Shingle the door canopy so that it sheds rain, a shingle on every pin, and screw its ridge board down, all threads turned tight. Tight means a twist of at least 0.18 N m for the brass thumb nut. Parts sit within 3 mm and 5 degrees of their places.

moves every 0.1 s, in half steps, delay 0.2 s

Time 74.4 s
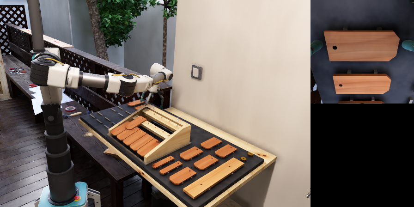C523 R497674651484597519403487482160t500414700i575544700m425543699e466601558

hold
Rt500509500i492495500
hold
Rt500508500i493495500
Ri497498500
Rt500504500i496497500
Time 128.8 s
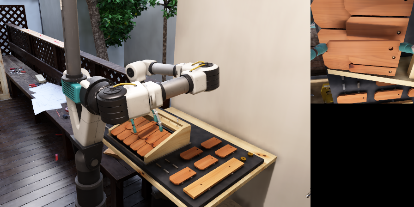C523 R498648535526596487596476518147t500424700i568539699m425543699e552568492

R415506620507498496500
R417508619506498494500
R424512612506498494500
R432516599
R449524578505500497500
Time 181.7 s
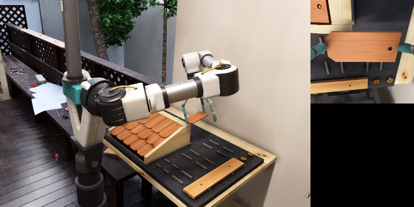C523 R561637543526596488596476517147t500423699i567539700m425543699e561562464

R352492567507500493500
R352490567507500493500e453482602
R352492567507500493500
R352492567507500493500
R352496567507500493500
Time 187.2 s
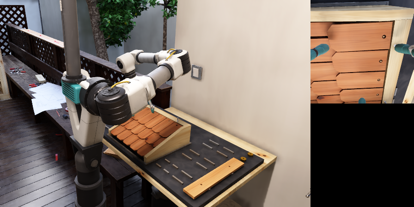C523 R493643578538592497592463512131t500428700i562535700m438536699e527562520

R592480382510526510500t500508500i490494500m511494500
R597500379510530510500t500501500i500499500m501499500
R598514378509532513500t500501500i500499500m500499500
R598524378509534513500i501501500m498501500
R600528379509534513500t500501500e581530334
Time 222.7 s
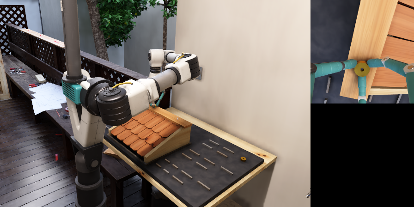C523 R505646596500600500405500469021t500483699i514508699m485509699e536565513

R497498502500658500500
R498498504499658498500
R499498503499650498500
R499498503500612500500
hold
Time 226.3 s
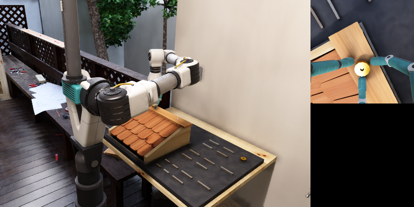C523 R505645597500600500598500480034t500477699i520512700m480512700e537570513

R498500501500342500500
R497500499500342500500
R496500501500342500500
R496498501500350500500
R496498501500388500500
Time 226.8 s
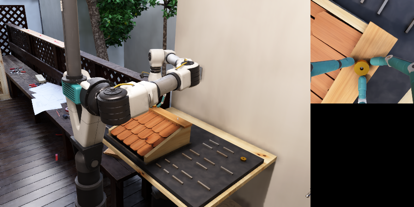C523 R505646597500600500568500573034t500477699i520512700m480512700e537573513

hold
R497498499
hold
hold
hold
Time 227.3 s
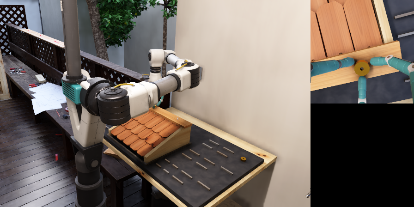C523 R505646597499600500507500600034t500477699i520512700m480512700e537574513

Rt500502500i497498500m503499500
R497498499499504498500t500507500i495497500m504497500
R497498499499510498500t500510500m504497500
R496498501500520500500t500504500i495497500m504497500
R497498502500556500500t500498500i499500500m505498500
R497498502502596499500t500504499i496497499m504498499
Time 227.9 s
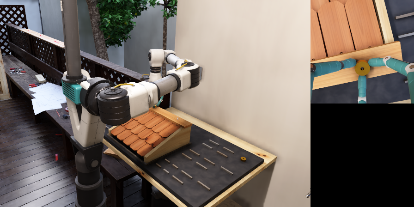C523 R505645596500600499507501600025t500482700i517510700m483509700e537574514

R498500501500630500500t500512497i488494496m510494496
R497498499500646500500t500519494i480490492m516489493
R497498499500654500500t500519493i478490491m519486491e501488497
R498498501500656500500
R498498501499656498500t500517494m518485491
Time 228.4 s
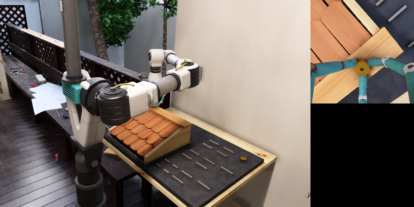C523 R505645596499600500560500580021t500483699i516508700m486510699e537573513

R498498501500656500500i479491492
R497498499500656500500
R497498499500656500500
R497498499500656500500
R497498499499656498500
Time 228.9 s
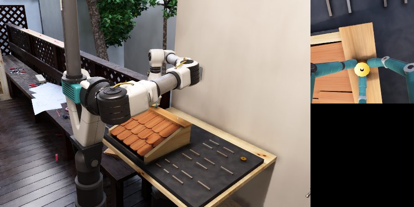C523 R505646597499600500600501491021t500484699i514508699m485509699e537571513

R497498499499656498500
R497498499499656498500i480491492m519484491
R497498499500658500500
R497498499502658499500
R496498501502658499500
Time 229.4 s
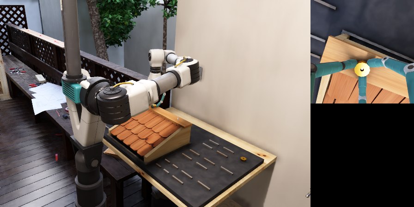C523 R505646597500600500545500411021t500484699i514508699m485509699e537569513

R496498501500656500500e494480502
R496498501500656500500
R496498501500656500500
R496498501500656500500
R497498502500656500500
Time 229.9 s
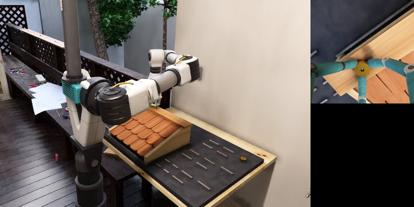C523 R505646596500600500448500415021t500484699i514509699m485509699e536566513

R497498502500656500500
R497498502500656500500
R497498502500656500500t500516495i479490492m519483491
R497498502500658500500
R497498502500658500500
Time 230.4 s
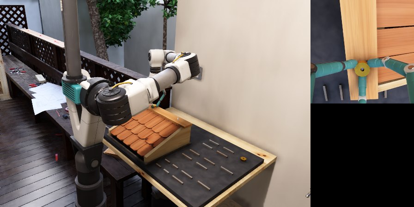C523 R505646596500600500400500499021t500484699i514508699m485509699e535563513

R498498504500650500500
R499498503500612500500
hold
hold
hold
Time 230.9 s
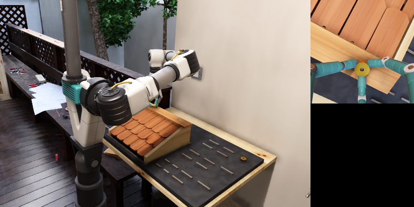C523 R504646596500600500443500582021t500483699i514508699m485508699e534560513

hold
hold
R499498503500496500500t500512496i485493494m514487493
R499498503500486500500t500504499i495498498m505496498
R499498503500448500500t500499500i501500500m499500500
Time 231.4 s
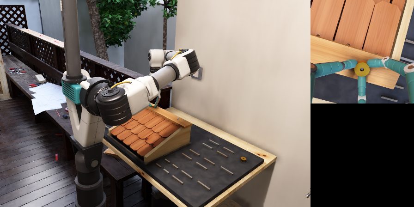C523 R504646596500600500454500589021t500483699i514508699m485508699e534560513

R498498501502404499500t500499500i501501500m499501500
R498498501502370499500t500499500i501501500m498501500
R498498501502352499500t500499500i502501500m498502500
R497498499499346498500t500497500i503501500m497502500
R497498499499344498500
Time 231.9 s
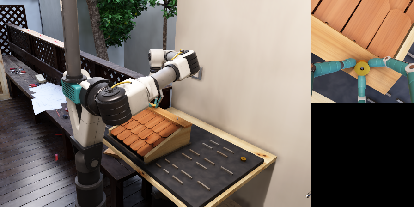C523 R505646597500600500425500566026t500480699i516510699m483509699e535561513

R497498499499342498500
R497498499500342500500i501501500m499501500
R497498499500342500500
R497498499500344500500t500499500
R497498499500344500500i501500500
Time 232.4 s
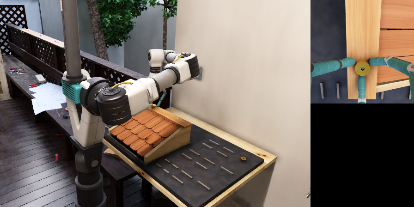C523 R505646597500600500404500472032t500477699i519511700m480511699e536565513

R497498499500344500500
R497498499500342500500
R497498499500342500500
R497498499500342500500
R496498501500344500500
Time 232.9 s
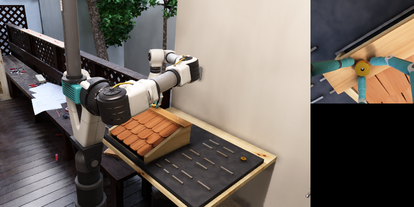C523 R505646597500600500474500404034t500476700i520512700m480511699e536568513

R496500501500344500500
R496500501500344500500
R497498499500342500500
R497498499500342500500
R497498499500342500500
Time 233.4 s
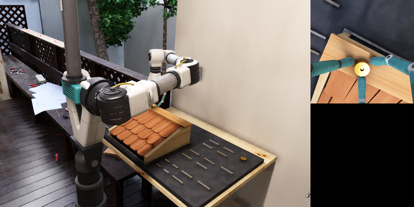C523 R505646597500600500568500427034t500476699i520512700m480511699e537570513

R497498499500342500500
R497498499500342500500
R496498501500344500500
R496498501500344500500e500504500
R496498501500344500500
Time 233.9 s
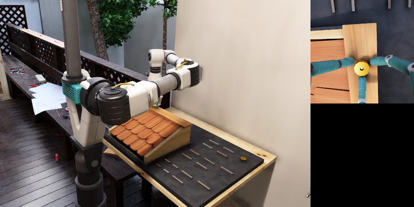C523 R505646596500600500595500531034t500476699i520512700m480511699e537573513

R497498499500342500500
R497498499500350500500
R498498501500388500500
R498498501500432500500
hold
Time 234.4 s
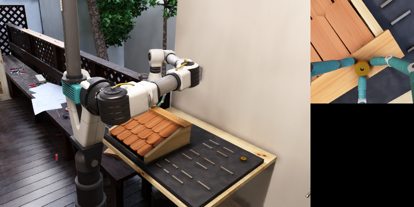C523 R505646596500600500525500597034t500476699i520512700m480511699e537573513

hold
hold
hold
R497500499500502500500t500503500i497499500m502499500
R497498499500506500500t500505500i495498500m507496500
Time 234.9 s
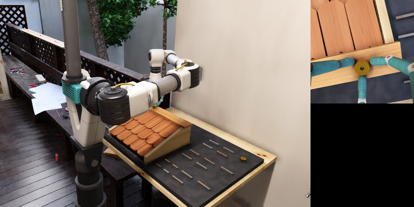C523 R505646597500600500505500600034t500476699i520512700m480511699e537574513

R497498499500510500500t500505500m504498500
R497498499499520498500t500505500i496497500m504498500
R496498501499556498500t500501500i499499500m501500500
R496498501499596498500t500506498i491495497m508495498
R496500501500630500500t500513495i483491493m515491494
R498498501500646500500t500517494i477489491m521487491
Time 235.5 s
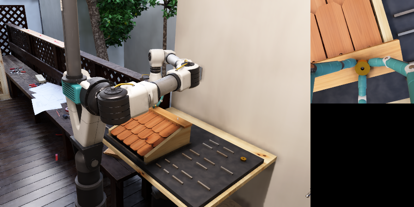C523 R505646596500600500521500598025t500481700i517509700m485509700e537573514

R498498501500654500500i478491492m520487491
R498498501500656500500t500515495m520486491
R497498499502656499500i478493492
R497498499502656499500e501486497
R497498499500656500500
